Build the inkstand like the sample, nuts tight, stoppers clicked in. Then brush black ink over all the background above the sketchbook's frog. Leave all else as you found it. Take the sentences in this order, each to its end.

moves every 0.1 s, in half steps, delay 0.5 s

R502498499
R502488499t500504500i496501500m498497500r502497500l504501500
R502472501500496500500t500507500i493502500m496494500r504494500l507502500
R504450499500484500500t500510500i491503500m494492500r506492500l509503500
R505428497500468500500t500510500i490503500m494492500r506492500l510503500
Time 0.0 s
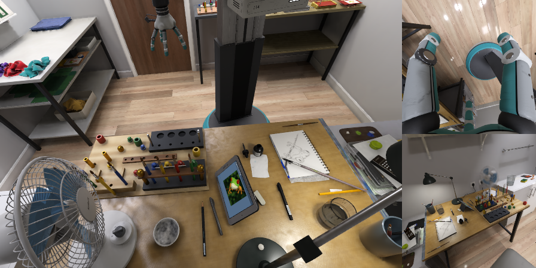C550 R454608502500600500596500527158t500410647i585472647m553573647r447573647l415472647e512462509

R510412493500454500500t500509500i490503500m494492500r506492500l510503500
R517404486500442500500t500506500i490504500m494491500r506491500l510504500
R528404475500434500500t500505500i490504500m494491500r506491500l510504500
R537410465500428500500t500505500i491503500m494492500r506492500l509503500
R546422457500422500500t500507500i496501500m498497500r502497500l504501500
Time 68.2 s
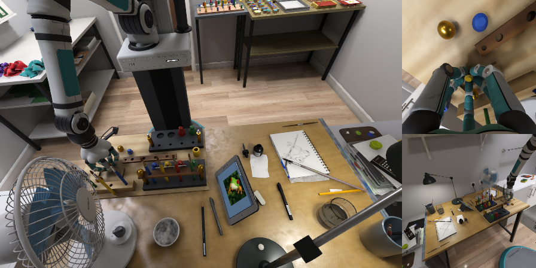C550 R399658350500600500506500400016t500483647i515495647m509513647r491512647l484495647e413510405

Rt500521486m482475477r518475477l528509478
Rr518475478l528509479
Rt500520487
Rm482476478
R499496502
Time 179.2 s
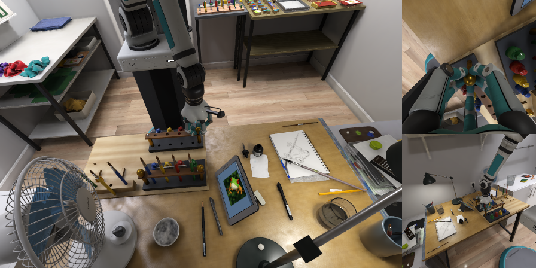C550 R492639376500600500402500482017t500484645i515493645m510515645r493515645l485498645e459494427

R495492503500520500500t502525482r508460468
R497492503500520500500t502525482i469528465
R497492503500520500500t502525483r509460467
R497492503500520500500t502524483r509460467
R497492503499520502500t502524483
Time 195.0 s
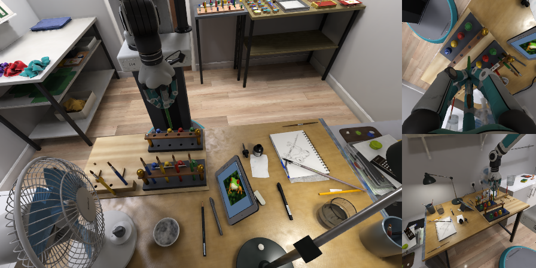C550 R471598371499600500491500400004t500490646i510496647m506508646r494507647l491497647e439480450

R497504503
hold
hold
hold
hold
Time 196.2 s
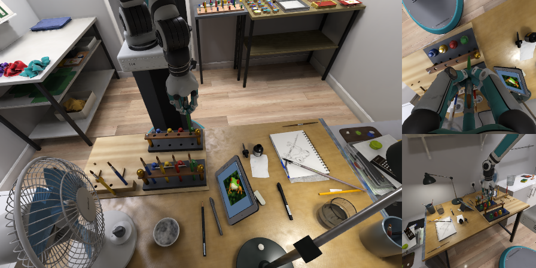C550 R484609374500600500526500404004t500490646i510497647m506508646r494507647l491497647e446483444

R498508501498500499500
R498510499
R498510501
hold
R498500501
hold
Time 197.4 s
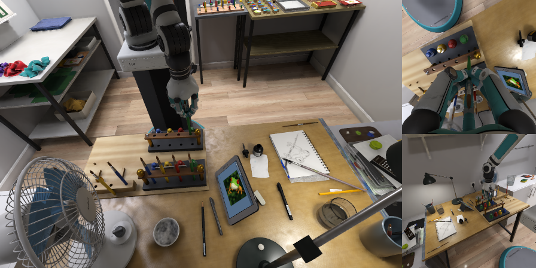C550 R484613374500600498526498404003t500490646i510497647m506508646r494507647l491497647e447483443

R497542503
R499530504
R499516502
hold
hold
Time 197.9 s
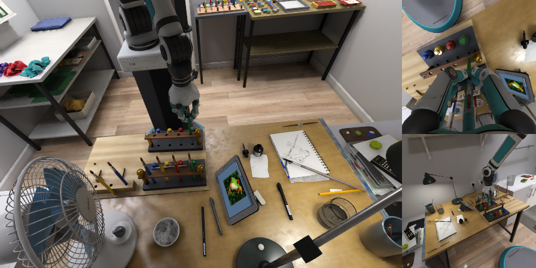C550 R484620374500600498526498404003t500490646i510497647m506508646r494507647l491497647e449485439

Rm487479482l527509479
hold
R498500501501500498500
R496504501
R496506501501500498500
R498506501
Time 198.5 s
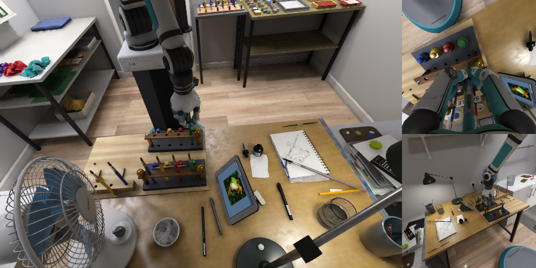C550 R484626374500600498526498404003t500490646i510497647m506508646r494507647l491497647e451488435

R498508501
R498508501
R499508502
R499508502
R498508501
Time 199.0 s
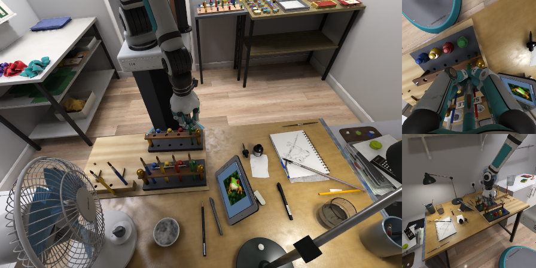C550 R484628374501600498526498404004t500490646i510497647m506508646r494507647l491497647e451488434

R498506501
R498504501
Rl527507479
R498498501
hold
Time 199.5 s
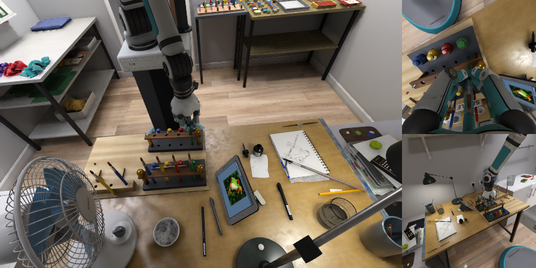C550 R484630374501600498526498404004t500490646i510497647m506508646r494507647l491497647e452489432

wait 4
Rt500517488i474510480m488481484r515479482l525507482
R499498504t500508495i487505492m494491494r507490493l512503493
Rt500499500i499500500m500499500r500499500l501500500
Ri501500500m500501500r499500500l499500500
Rr500500499
R498500501t500500499i500500499m500500499r500501499l500500499
Rt500499499i501500499m501501499r499501499l499499499
Rt500494499i506498499m504504499r496505499l494498499
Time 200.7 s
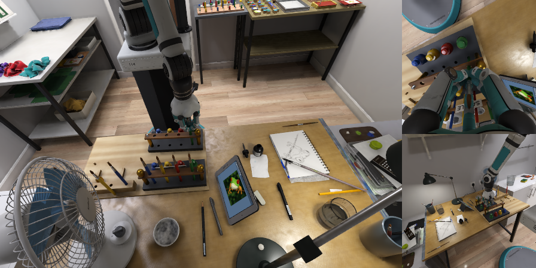C550 R484631374501600498526498404004t500490646i510497647m506508646r494508647l491497647e453489432

Rt500490500i510497499m506508499r493509499l489496499
Rt500492501m505507501r495507500l491497500
Rt500496501i505498500l495499500
Rm501502501l499500501
hold
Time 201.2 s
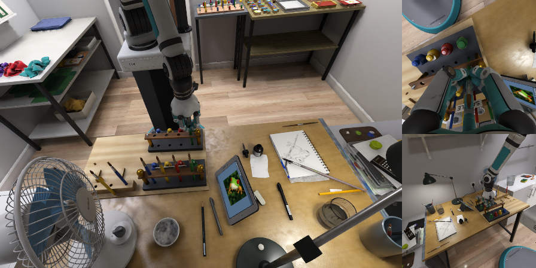C550 R484631374501600498526498404010t500487646i512496647m507510646r493510647l488496647e453489432

hold
R498482501t500498500i502500500m501502500r499502500l498500500
R498462501
R498440501
R498426501
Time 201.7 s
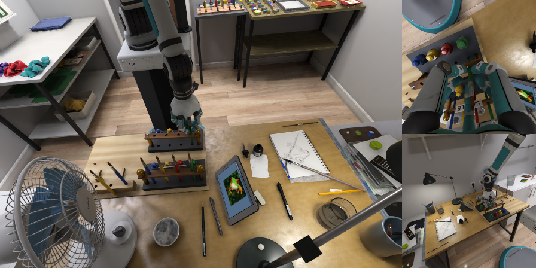C550 R484631374501600498526498404027t500478646i521493646m513517647r487517646l479493646e453489432

R498434501
R496450501
R479468494502498501500
R459482484
R435488473500496500500
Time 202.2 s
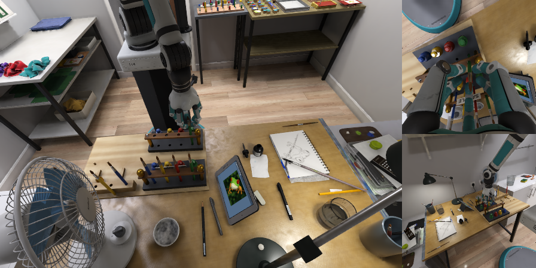C550 R484621374501600498526498404031t500476646i522493646m514519647r486519646l478493647e450486436

R416490467500492500500
R406494465500492500500
R403496462500490500500
R401496459499488502500
R401498461499488502500
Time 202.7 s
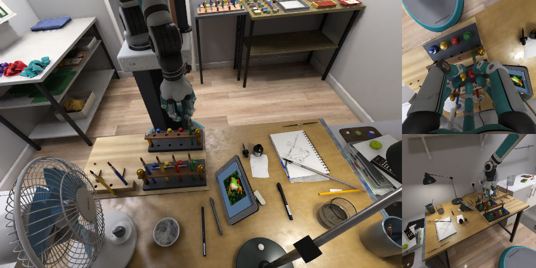C550 R478611371501600499528499404031t500476646i523493646m514519647r486519646l478493647e445483442

R401498461499488502500
R401498461499488502500
R401500461499486502500
R401500461499486502500
R403506462499486502500
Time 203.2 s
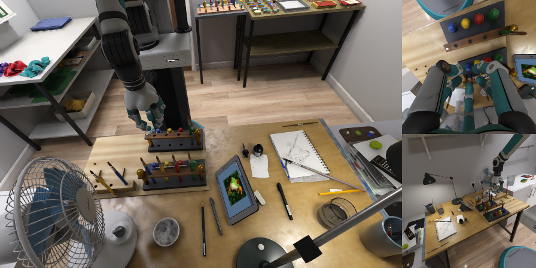C550 R452610360501600499537499407031t500476646i523493646m514519647r486519646l477493647e438483439

R403514462499488502500
R407524463499488502500
R410536466500488500500
R420554468500488500500
R431570474499488502500
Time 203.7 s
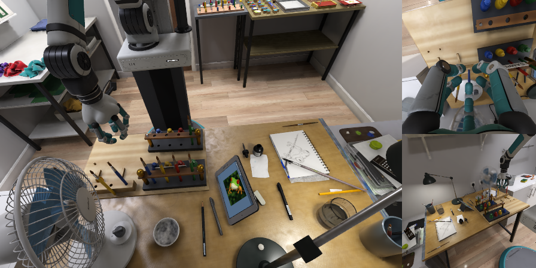C550 R425611348501600500549499413031t500476646i523493646m514519647r486519646l477493647e429486431

R449584481499490502500
R465592486498492501500
R479588492498492501500
R492574500499494502500
R498554501
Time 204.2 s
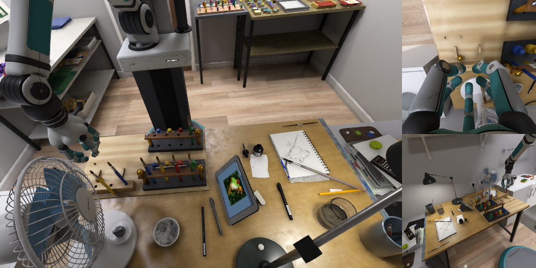C550 R400622338501600501559500419031t500476646i523493646m514519647r486519646l477493647e419496418

R499534502
R501516502
hold
hold
R499498502
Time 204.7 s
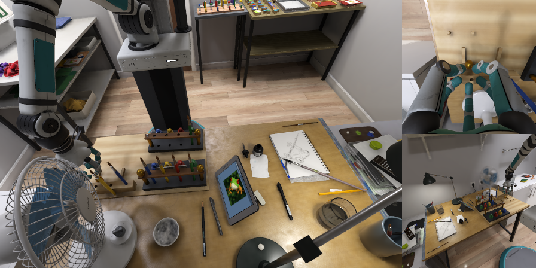C550 R393645335500600501565501424031t500476646i523493646m514519647r486519646l477493647e412510406

hold
hold
hold
R501498502
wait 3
Rt500491499r503496500
Rt500490500r506491495
Rt500488501r506491495
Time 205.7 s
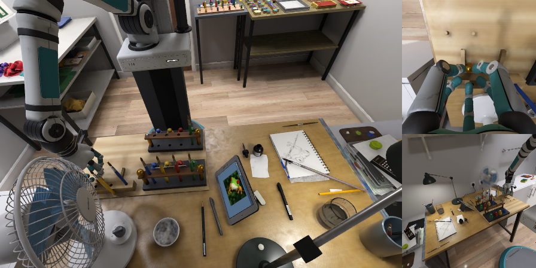C550 R393648335500600501564500423031t500476646i523493646m514519647r486519646l477493647e412512404

Rt500486502r506491495
Rt500486501r506492494
Rt500486500r506492493
Rt500487499r506492493
Rt500487499r506493493
Rr506493492
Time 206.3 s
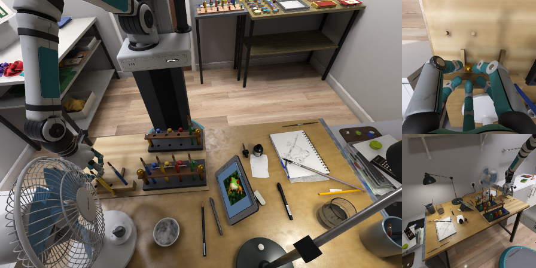C550 R393648335500600501564500423032t500465647i523493646m514519647r492511642l477493647e412512404

Rr505493492
Rt500499500r505493492
Rr504494492
R499500502r505493489
R500512500r505493489
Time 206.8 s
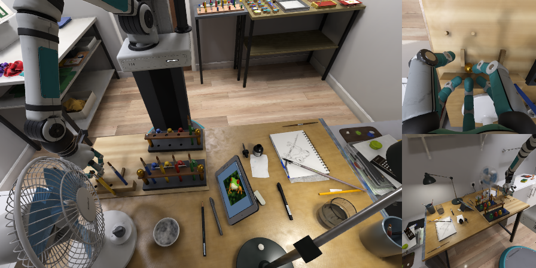C550 R393648335500600501564500423038t500443647i523493646m514519647r500500633l477493647e412512404

R500524500r505494489
R499530502r504494488
R499528502498500499500r503495489
R499524502r502497491
R499520502r501498493
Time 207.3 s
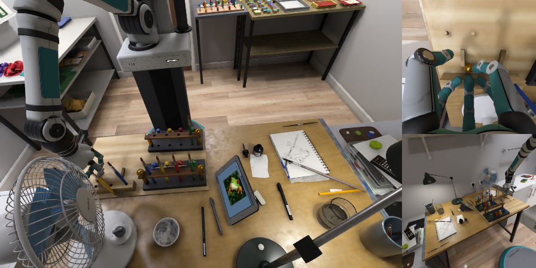C550 R393649335500600501564500423047t500441647i523493646m514519647r507490620l477493647e412512404

R499518502r501500494
R499514502r500500495
R499506502r500500495
Rr500500495
Rr500500495
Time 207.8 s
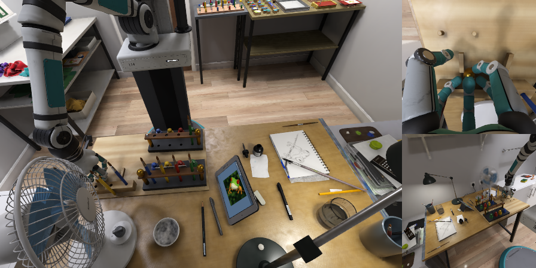C550 R393657335500600500564500423053t500441647i523493646m514519647r513483604l477493647e411517401

hold
Ri494502500m496495500l506502500
Rr500501499
Ri494502500m496495500l506502500
Ri496501500m497495500l506501500
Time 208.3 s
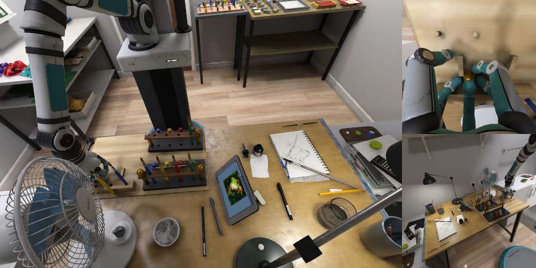C550 R393659335500600500564500423053t500441647i523493646m514519647r513482596l477493647e410519399

Rm497494500l506501500
Rl507501500
Ri498501500m496495500
Ri496501499l507501499
Ri495502498m494494498l509502497
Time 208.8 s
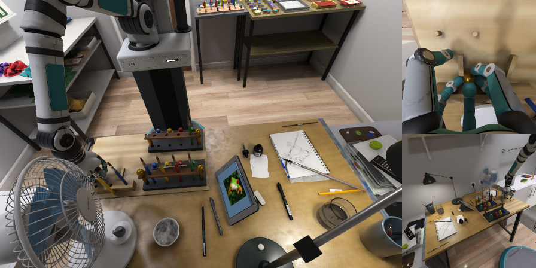C550 R393659335500600500564500423051t500441647i517495646m512516648r513483593l481494648e410519399

Ri494502497
hold
hold
R501490504
R499470504
R499444502
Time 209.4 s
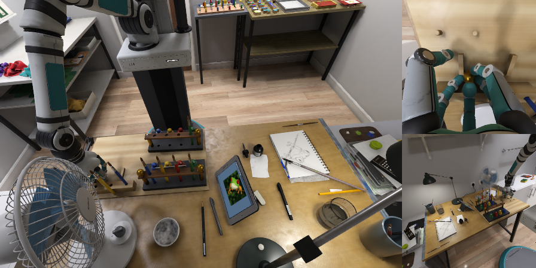C550 R393659335500600500564500424050t500441647i516495647m512515651r513483593l483494650e410519399

R501424504500494500500
R509412511500472500500
R520412518500450500500
R537426531500434500500
R549446541500426500500
R554464545502422501500
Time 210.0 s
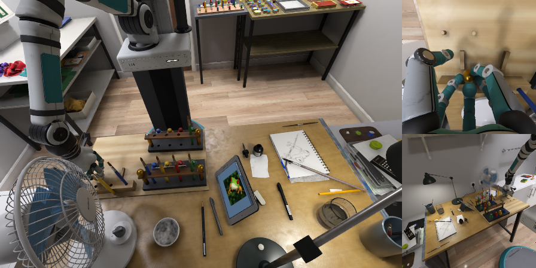C550 R393650335500600500565500424049t500441647i516495647m511515651r513483593l482492651e411514402

R556476545502422501500
R556486545500422500500
R553490547500422500500
R551494546500422500500
R553498547501422498500
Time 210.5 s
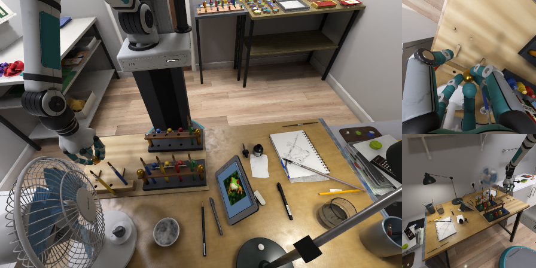C550 R402631343500600499595500470049t500441647i516495647m511515651r513483593l482492651e417499414

R555500549501422498500
R556500550500422500500
R562500553500424500500
R564504554500428500500
R555506547500444500500
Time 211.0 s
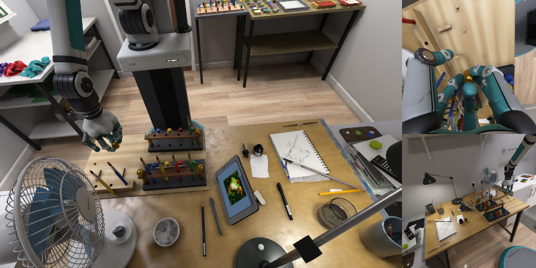C550 R417628355500600499590501544049t500441647i516495647m511515651r513483593l482492651e425491424

R541510537502462499500
R522514523501478498500
R507516510501490498500
R501510504
hold
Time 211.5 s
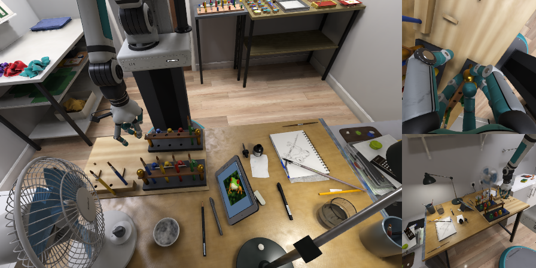C550 R434630369499600499539501592049t500441647i516495647m511515651r513483593l482492651e432486431

hold
hold
hold
hold
R498502499
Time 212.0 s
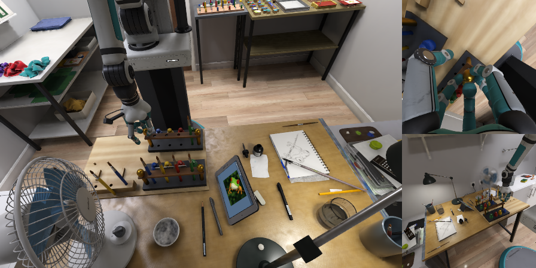C550 R439633373500600500525500597049t500441647i516495647m511515651r513483593l482492651e434487431

R499506498
R499508498
R498508501
R497508503
R498508501
R498504499
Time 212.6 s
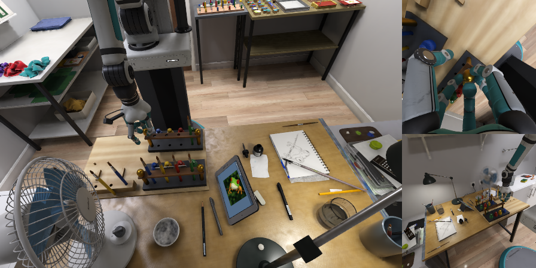C550 R439633373500600500525500597049t500441647i516495647m511515651r513483593l482492651e434487431

R499498502i499500499
hold
Ri498500498
Ri496501497
Ri495502497
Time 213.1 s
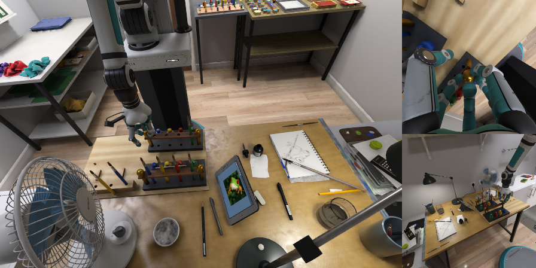C550 R439636373500600500525500597050t500441647i516495647m511515651r513483593l483492651e434488428

Ri493502497
Rt500506500i506498500m503505500l494501500
Rt500515502l492503500
Rt500513502m503506500l492504500
Rt500513502i506498500m504505500l493500500
Rt500515500i502499500m504505500l494497500
Rt500516499i501500500m503504499l497496499
Rt500516498m501501499l500497499
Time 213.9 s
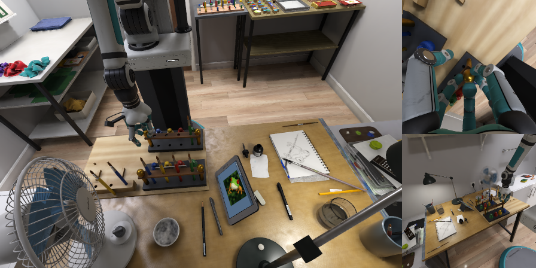C550 R439636373500600500525500597049t500442647i517494647m511515651r513483593l482492651e434488429

Rm499499498l503499498
Rm498497498l504500498
Rm498497497l503501497
Rl502501498
hold
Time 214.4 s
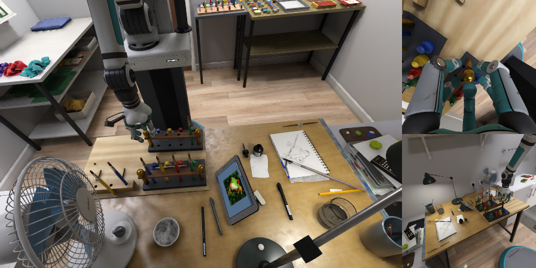C550 R439636373500600500525500597039t500466648i524492646m517523650r513483593l472493650e434488429

hold
R498484501
R498468501
R498464501
R499468502
R499480502
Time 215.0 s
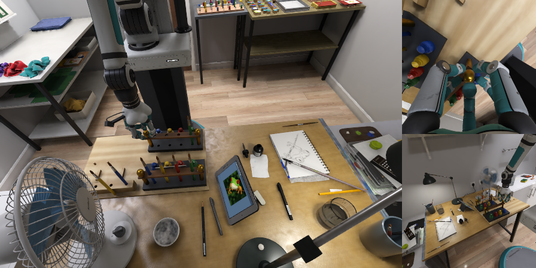C550 R439636373500600500525500597030t500476647i524492646m514520647r513483593l477493647e434488429

hold
hold
hold
hold
Rt500501500i499500500m500499500r493509527l501500500
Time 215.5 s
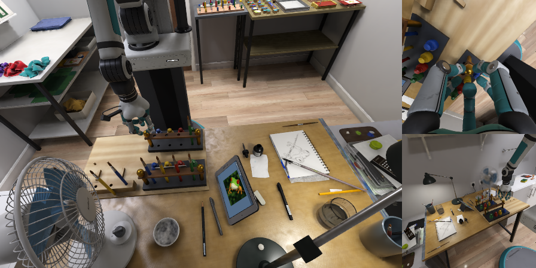C550 R439629373500600500525500597030t500476647i524492646m514520646r513483593l477493647e434485434

R498500501r474534552
R498508501
R499514502r481525526
R499516502r490514509
R499514502
R499508502
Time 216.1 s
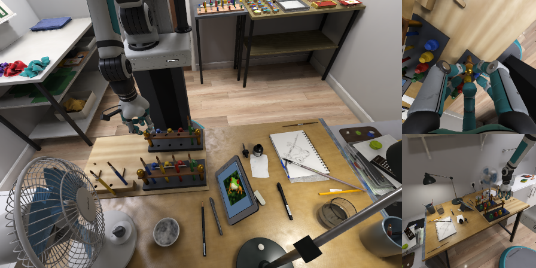C550 R439628373500600500525500597030t500476647i524492646m514520646r512484598l477493647e434485435

hold
hold
R498500501500488500500t500503499i499500500m499499500r501499500l501501500
R498504501500478500500t500506499i496501500m497496500r503497500l505502500
R499510502t500505500
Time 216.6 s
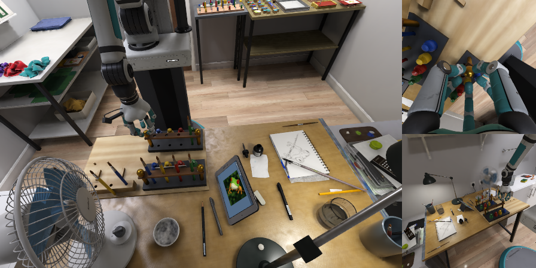C550 R439632373500600500525500597030t500477647i523492646m514519646r487518646l478493646e434486432

R499512502498502499500i496502500m497496500r503496500l505501500
R498508501498542499500t500501500i497501499m498498499r501498499l503501499
R497502503500584500500t500505497i493503496m495494496r504493496l508502496
R498502501500602500500
R498500499500604500500
